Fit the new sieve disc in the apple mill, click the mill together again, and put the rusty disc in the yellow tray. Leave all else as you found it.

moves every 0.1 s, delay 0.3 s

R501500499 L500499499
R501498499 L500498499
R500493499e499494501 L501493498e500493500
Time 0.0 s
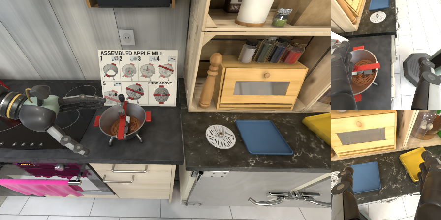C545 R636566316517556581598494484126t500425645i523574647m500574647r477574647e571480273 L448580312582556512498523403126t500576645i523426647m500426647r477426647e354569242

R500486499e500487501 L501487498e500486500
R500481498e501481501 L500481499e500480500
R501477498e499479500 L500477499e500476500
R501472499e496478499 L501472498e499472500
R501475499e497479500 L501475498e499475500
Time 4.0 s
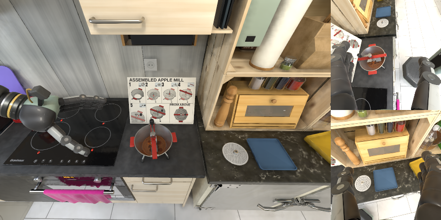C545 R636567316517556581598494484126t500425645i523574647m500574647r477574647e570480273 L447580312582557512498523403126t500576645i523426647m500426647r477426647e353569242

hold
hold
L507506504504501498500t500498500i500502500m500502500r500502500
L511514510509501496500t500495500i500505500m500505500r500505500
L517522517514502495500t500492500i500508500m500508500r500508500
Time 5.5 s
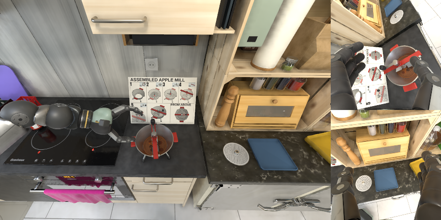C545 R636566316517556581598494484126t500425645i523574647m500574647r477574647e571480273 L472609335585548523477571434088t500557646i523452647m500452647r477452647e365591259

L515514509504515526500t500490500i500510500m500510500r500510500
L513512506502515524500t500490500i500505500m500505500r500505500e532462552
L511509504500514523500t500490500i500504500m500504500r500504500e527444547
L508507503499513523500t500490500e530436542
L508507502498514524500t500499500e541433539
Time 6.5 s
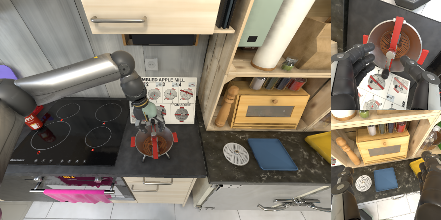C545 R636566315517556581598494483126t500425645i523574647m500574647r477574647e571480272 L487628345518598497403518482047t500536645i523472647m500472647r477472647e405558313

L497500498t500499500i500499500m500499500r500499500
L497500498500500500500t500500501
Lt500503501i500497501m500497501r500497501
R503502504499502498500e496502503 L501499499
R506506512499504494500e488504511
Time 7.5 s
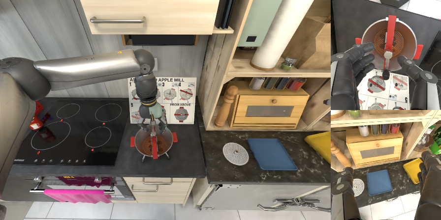C545 R640570322530554578596482476126t500425645i523574647m500574647r477574647e566482278 L487628346506600494401505488044t500532645i523470647m500470647r477470647e418547318

R509523523510501474500e494550543
R506522519509496476500e505551539
R504518514506493480500e510556536
R503517510504492483500e507572537
R502515507501492487500e491586534
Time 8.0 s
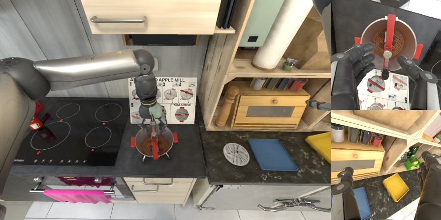C545 R648580338556527579577447464126t500425645i523574647m500574647r477574647e557502301 L487629345506600494401505488044t500532645i523470647m500470647r477470647e418547317

R499513505497492492500e477592524
R495511504494492495500e477587510
R494509502493492496500e480578500
R494507500491493498500e481574491
R493507499490495498500e488571483
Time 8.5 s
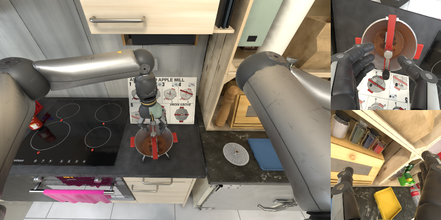C545 R648588345547514587567430475126t500425645i523574647m500574647r477574647e553544319 L487628345506600494401505488044t500532645i523470647m500470647r477470647e418547317

R491507499489496498500e493572476
R487507500489496498500e497574466
R485506499489497497500e504568458
R481507498488498496500e512567449
R477508497488498495500e522563439
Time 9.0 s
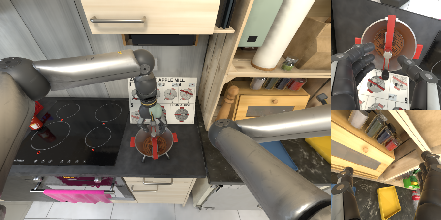C545 R643595348537530588566425498126t500425645i523574647m500574647r477574647e545593311 L487629345506600494401505488044t500532645i523470647m500470647r477470647e418547317

R474508497489499494500e533552435
R470507499491499492500e538539436
R467507500493500490500e546528436
R463513500496500487500e537519438
R458521499498499485500e522511447
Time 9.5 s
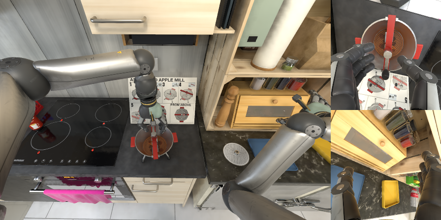C545 R631601349538547580560422518126t500425645i523574647m500574647r477574647e558631278 L487629345506600494401505488044t500532645i523470647m500470647r477470647e418547317

R453521499502497485500e490511452
R451519500505495486500e475510448
R449519500507492489500e489504442
R451519500508488493500e510497442
R455520499508484497500e527492447
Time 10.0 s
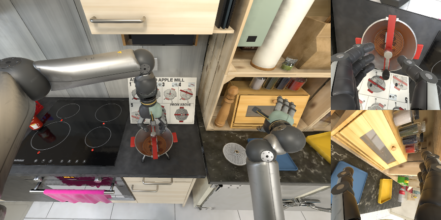C545 R609612350547540578538411523126t500425645i523574647m500574647r477574647e573641245 L487629346506600494401505488044t500532645i523470647m500470647r477470647e418547317

R458520498507482500500e537487455
R458518499505479503500e545482465
R458516500504478506500e549478476
R459515499502477508500
R459515499501476509500
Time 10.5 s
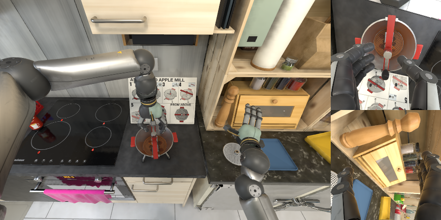C545 R583623350528526592526405519126t500425645i523574647m500574647r477574647e577640217 L487629346506600494401505488044t500532645i523470647m500470647r477470647e418547317

R459514500498475511500
R459512500495474512500
R459511501492473513500
R458511502490472515500
R457510502485472517500
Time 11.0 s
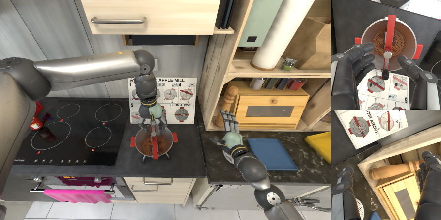C545 R559632350482526595532410531126t500425645i523574647m500574647r477574647e601628211 L487629346506600494401505488044t500532645i523470647m500470647r477470647e418547318

R457509501481472517500
R457507501477472516500
R457506501473473516500
R460503501472475514500
R464501500473478511500
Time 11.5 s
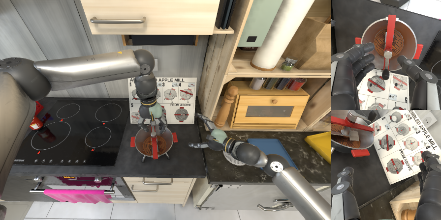C545 R534639350431534564531434569126t500425645i523574647m500574647r477574647e616621232 L487629346506600494401505488044t500532645i523470647m500470647r477470647e418547317

R472500500477483507500
R481499500483488504500
R489499500490493502500
hold
hold
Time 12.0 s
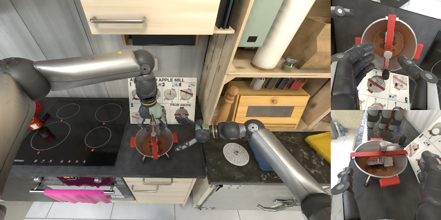C545 R515642348407534515508480598126t500425645i523574647m500574647r477574647e608619265 L487629345506600494401505488044t500532645i523470647m500470647r477470647e418547317

R501498499
R499499499 L499500499
R493504501 L498507502e504499501
R486510502 L497517506e505497501
R479516503501499500500 L496527511501501500500t500499500i500501500m500501500r500501500e507495501
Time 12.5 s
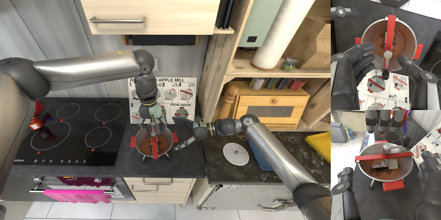C545 R513642348406534509504486599126t500425645i523574647m500574647r477574647e605618272 L487629345506600494401505488044t500532645i523470647m500470647r477470647e418547317

R474520503 L494536513e510498502
R479519502 L495539510e509506503
R488516500 L497538504
R494513499 L498530500
R497511499 L499520499
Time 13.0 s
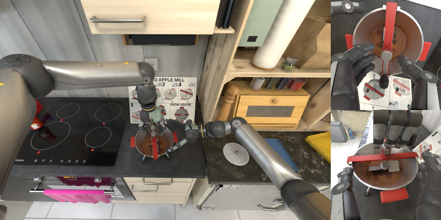C545 R504650350406534508503485599126t500425645i523574647m500574647r477574647e599621274 L485642350505600494401504489043t500531645i523471647m500471647r477471647e421545317

L500510498
R499506498 L499503499
L499500500
L499500500500501500500
R499505498
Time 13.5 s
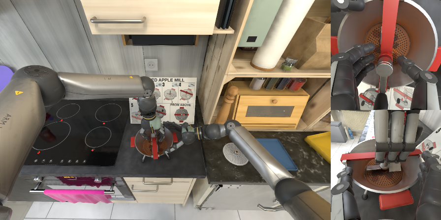C545 R501654351406533508503486599126t500424645i523574647m500574647r477574646e596622276 L485655351505600495401505489042t500531645i523471647m500471647r477471647e423552319

hold
Rr500499501
Rt500501501r500498501
L498498499
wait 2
Rt500502500 L499499499
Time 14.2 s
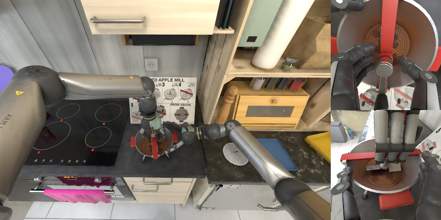C545 R501654351406533508503486599126t500424645i523574647m500574647r477575646e596622276 L485655352505600495401505490042t500531645i523471647m500471647r477471647e423553319

hold
hold
L500504500500499499500t500497500i500503500m500503500r500503500
Rr500497501 L500508500i500502500m500502500r500502500
L500506499t500499500
Lt500496500i500504500m500504500r500504500
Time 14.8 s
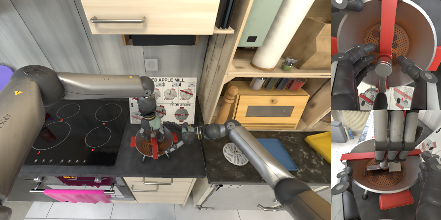C545 R501654351406533508503486599126t500424645i523574647m500574647r477575646e596622276 L485654351505600495401505490042t500531645i523471647m500471647r477471647e423552319

L499500499t500493500i500507500m500507500r500507500
Lt500490500i500510500m500510500r500510500
Rt500503502 Lt500495500i500505500m500505500r500505500
Lt500495500i500505500m500505500r500505500
Lt500497499i500502499m500502499r500502499
